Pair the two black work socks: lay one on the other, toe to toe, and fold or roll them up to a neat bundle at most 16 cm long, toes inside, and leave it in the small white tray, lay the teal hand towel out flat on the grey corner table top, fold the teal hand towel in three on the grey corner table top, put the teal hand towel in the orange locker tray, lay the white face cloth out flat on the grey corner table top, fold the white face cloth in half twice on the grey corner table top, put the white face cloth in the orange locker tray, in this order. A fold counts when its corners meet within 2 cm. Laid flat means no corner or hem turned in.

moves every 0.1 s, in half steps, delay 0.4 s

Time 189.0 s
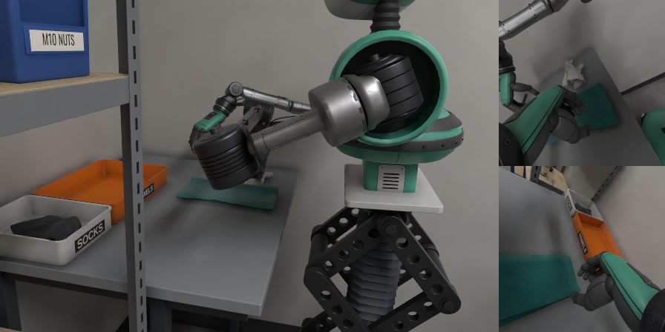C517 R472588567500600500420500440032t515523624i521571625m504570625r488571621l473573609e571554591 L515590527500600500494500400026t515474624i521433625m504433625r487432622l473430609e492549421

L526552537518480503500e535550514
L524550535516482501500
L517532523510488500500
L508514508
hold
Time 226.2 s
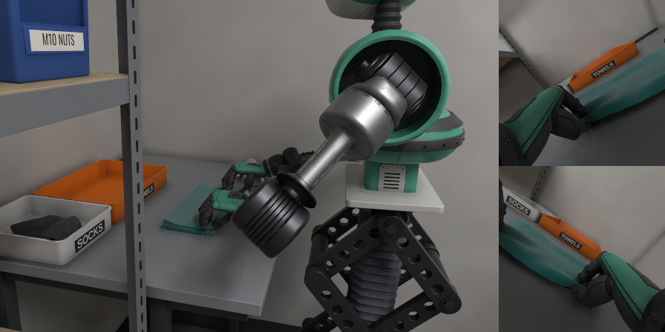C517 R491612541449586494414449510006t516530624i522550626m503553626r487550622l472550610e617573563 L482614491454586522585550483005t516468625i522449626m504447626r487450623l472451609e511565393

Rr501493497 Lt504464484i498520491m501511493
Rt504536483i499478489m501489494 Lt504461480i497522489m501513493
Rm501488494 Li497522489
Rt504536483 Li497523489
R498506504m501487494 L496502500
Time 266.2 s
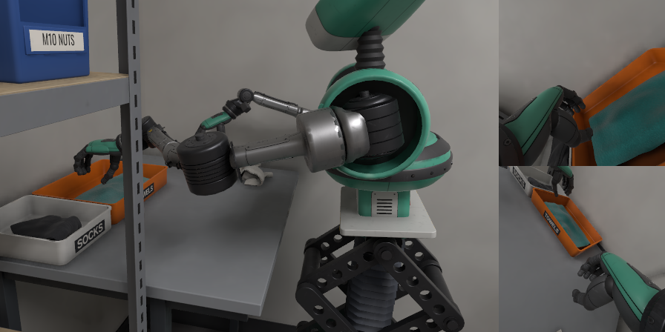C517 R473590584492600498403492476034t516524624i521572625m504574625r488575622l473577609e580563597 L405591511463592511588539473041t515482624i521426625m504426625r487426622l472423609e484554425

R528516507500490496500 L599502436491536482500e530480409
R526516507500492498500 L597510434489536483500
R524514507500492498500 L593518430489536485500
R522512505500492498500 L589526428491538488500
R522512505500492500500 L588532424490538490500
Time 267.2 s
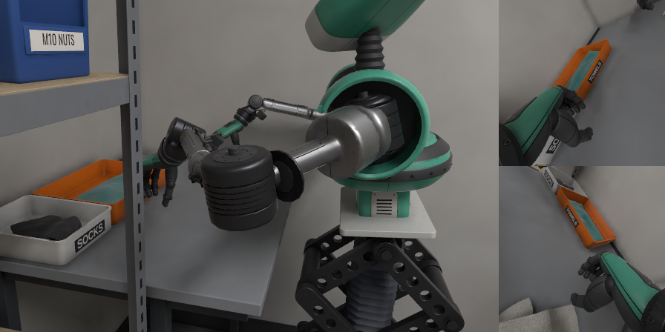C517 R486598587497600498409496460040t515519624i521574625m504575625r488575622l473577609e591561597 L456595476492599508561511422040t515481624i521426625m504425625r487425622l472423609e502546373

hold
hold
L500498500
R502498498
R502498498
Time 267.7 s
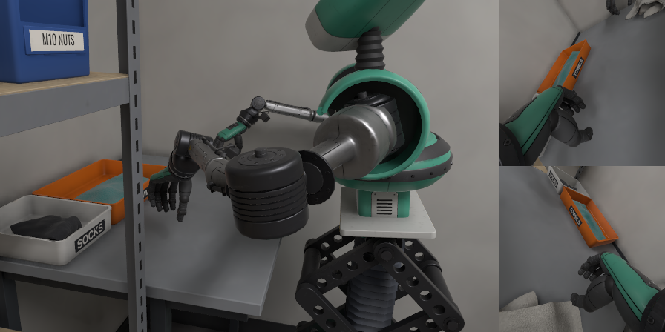C517 R487600588497600498409496458040t515519624i521574625m504575625r488575622l473577609e593562596 L463598470496600506553507415040t515481624i521426625m504425625r487425622l472423609e507545367

hold
hold
R500494500 L500494500
R500478500e498492496 L500480500e508498500
R500460498e496482492 L502460498e514494503
R502446498e496472490 L502446498e518488505
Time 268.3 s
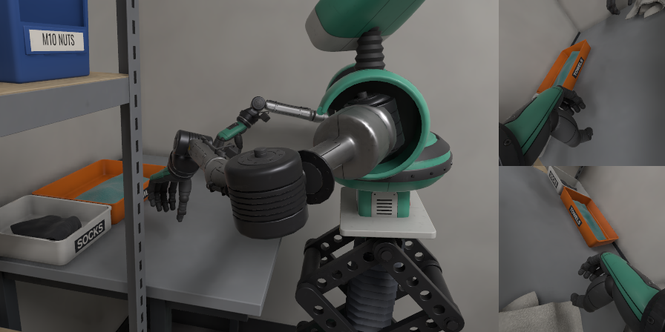C517 R487599588497600498409496458040t515519624i521574625m504575625r488575622l473577609e593562596 L463598470496600506553507415040t515481624i521426625m504425625r487425622l472423609e507545367

R504446498e496468492 L502446498e516488507
R500448500e494466492 L500450500e514486509
R498460500e496466492 L500460500e514486509
R498474500e496470490 L498474500e514490509
R500490498e498486492 Le512506509
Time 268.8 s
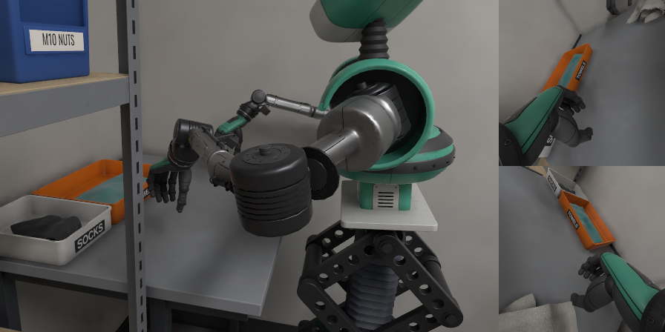C517 R487592588497600498409496458040t515519624i521574625m504575625r488575622l473577609e592559595 L463591470496600506553507415040t515481624i521426625m504425625r487425622l472423609e509544368

L500500500
R500504500500498498500
R498498502 L498498500500500500500
R500498500500500500500
R502500500500504502500
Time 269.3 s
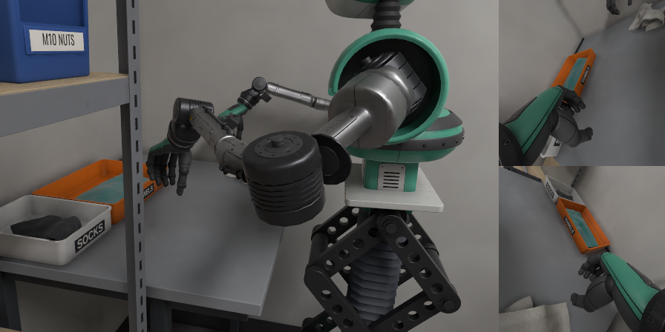C517 R487583588497600498409496458040t515519624i521574625m504575625r488575622l473577609e592551593 L463581470496600506553508415040t515481624i521426625m504425625r487425622l472423609e513541370

R504502504500518500500
R504506506500532500500
R504508508500540500500
R504508508502540500500
R506508508502540500500
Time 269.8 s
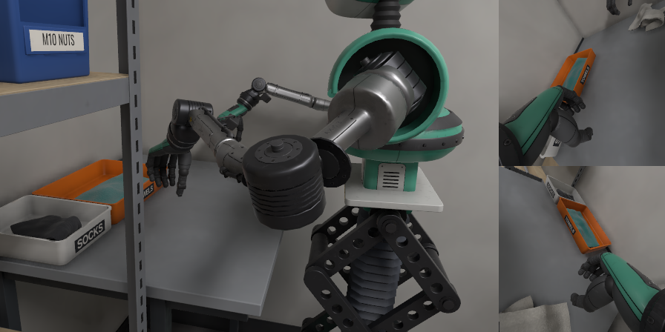C517 R487584588497600498409496460040t515519624i521574625m504575625r488575622l473577609e592552593 L463582470496600506553507415040t515481624i521426625m504425625r487425622l472423609e513542370

R506508506500540500500
R506508508500540500500
R504510508500540500500
R504510508502540500500
R504510506502540500500
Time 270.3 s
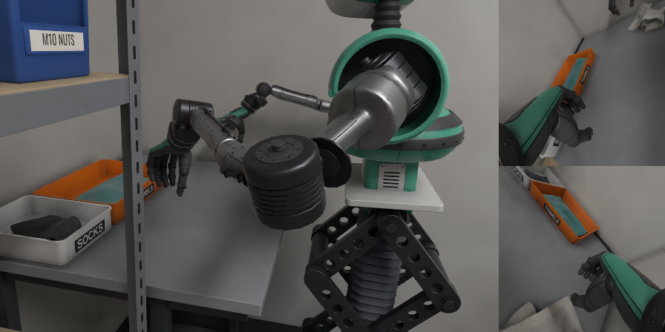C517 R488586590497600500401497489040t515519624i521574625m504575625r488575622l473577609e597553592 L463582470496600506553507415040t515481624i521426625m504425625r487425622l472423609e513542370

R504508506500540500500
R504508506500540500500
R506510506500540498500
R504510506500538498500
R504510506500538500500
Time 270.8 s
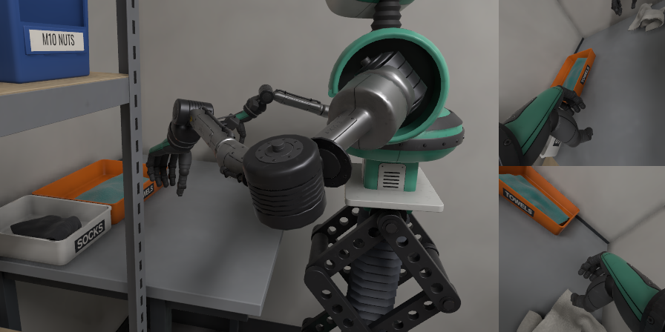C517 R489588592496600501403496524040t515519624i521574625m504575625r488575622l473577609e598557589 L463582470496600506553507415040t515481624i521426625m504425625r487425622l472423609e513542370

R504510506502540500500
R504510506502540500500
R504508506500540498500
R504508506500540498500
R504510506500540500500
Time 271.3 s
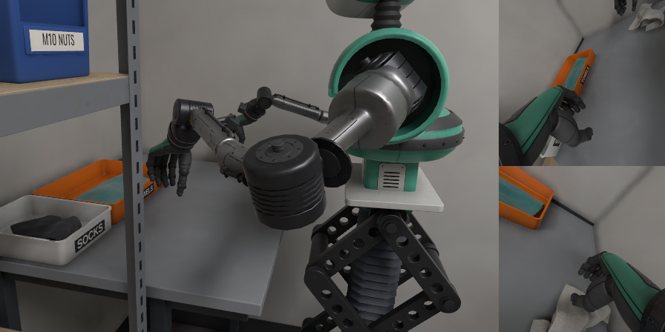C517 R490591594497600501417497556040t515519624i521574625m504575625r488575622l473577609e596562586 L463582470496600506553507415040t515481624i521426625m504425625r487425622l472423609e513542370

R504510506502538500500
R504510506502538498500
R504508506500540498500
R504510506500540500500
R504510506500540500500
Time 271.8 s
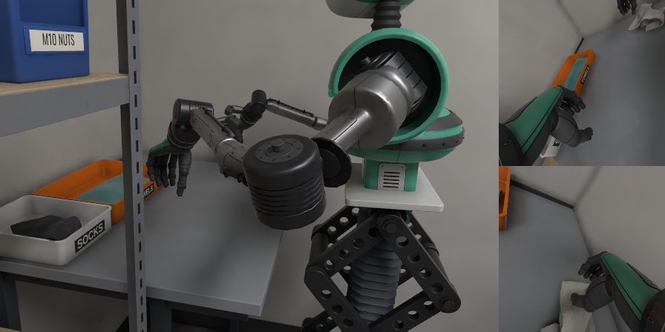C517 R491593596498600502443497582040t515519624i521574625m504575625r488575622l473577609e590567582 L463582470496600506553507415040t515481624i521426625m504425625r487425622l472423609e513542370

R504510506500540498500
R504508506500540498500
R504510506502538500500
R504510506502538500500
R504510506500538500500
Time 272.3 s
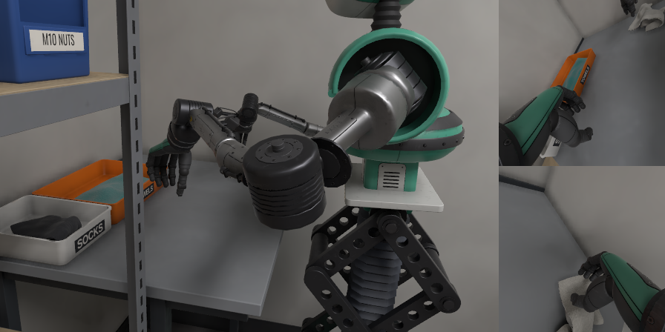C517 R492596598498600503474497597040t515519624i521574625m504575625r488575622l473577609e582572577 L463582470496600506553507415040t515481624i521426625m504425625r487425622l472423609e513542370

R502508504500534498500
R500506504500530500500e469512475
R502506504500528500500e459536428
R506508504500532500500e449542400
R506512502500532496500e446530405
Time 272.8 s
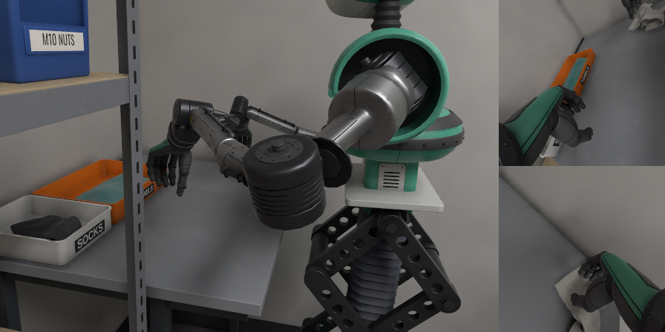C517 R493598600499600503509497600040t515519624i521574625m504575625r488575622l473577609e574575572 L463582470496600506553507415040t515481624i521426625m504425625r487425622l472423609e513542370

R504506502502522498500e466512446
hold
R502500502
hold
hold
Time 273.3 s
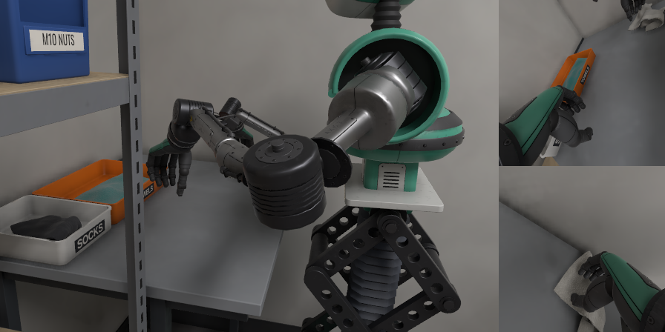C517 R494600601501600503538497592040t515519624i521574625m504575625r488575622l473577609e561582553 L463582470496600506553507415040t515481624i521426625m504425625r487425622l472423609e513542370

R500502500
R500524510e500504490
R501546518e505506486
R501552516
R502542508500500500500
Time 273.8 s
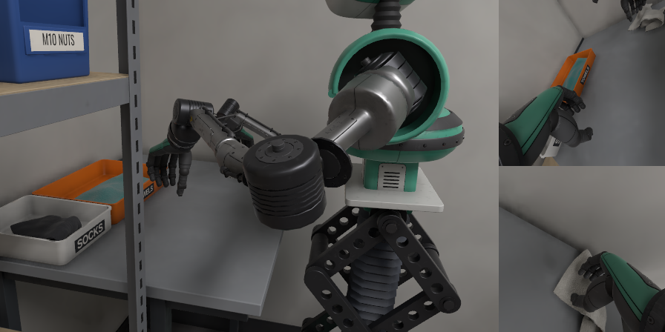C517 R494601601501600504540496592040t515519624i521574625m504575625r488575622l473577609e561582553 L463582470496600506553507415040t515481624i521426625m504425625r487425622l472423609e513542370

R500536502
R500532498
R500520498
hold
Rt500499500
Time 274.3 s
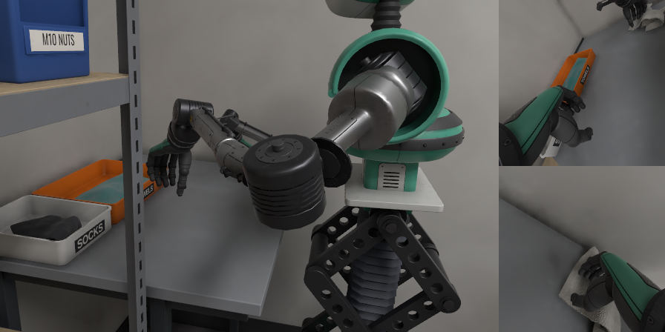C517 R494612604501600503540497592040t515519624i521574625m504575625r488575622l473577609e562583551 L463582470496600506553507415040t515481624i521426625m504425625r487425622l472423609e513542370

Rl500500501
Rt500502500i500499500m500498500r500497500l500496501
R502506500t500504500i500496500m500496500r500495500l500495500
Rm500496500r500495500l500497500
R502504502i500496500m500496500r500495500l500496500
Rt500504500i500496500m500496500r500495500l500495500
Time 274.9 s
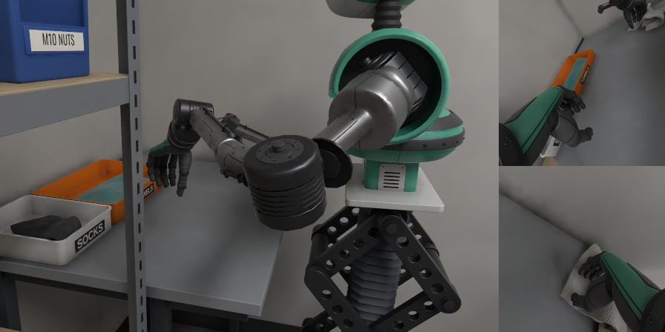C517 R494613604500600503540497592039t515520624i521574625m504575625r488575622l473577609e563584550 L463582470496600506553507415040t515481624i521426625m504425625r487425622l472423609e513542370

Rm500496500r500495500
Rt500504500i500496500m500496500r500495500l500495500
Rt500504500i500496500m500496500r500495500l500495500
Rt500504500i500496500m500496500r500495500l500495500
Rt500504500i500496500m500496500r500495500l500494500
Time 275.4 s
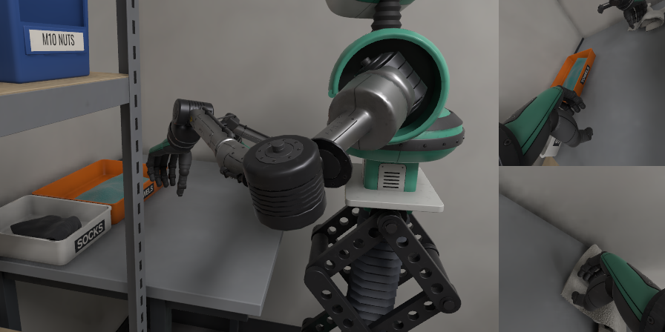C517 R494613604500600503540497592029t515524624i521568625m504568625r488566622l473569609e563584550 L463582470496600506553507415040t515481624i521426625m504425625r487425622l472423609e513542370

Rt501505500i500496500m500496500r500495500l500494500
Rt501505500i500496500m500496500r500495500l500494500
Rt501505500i500496500m500496500r500495500l500494500
Rt500505500i500496500m500496500r500495500l500494500
Rt500505500i500496500m500496500r500494500l500494500
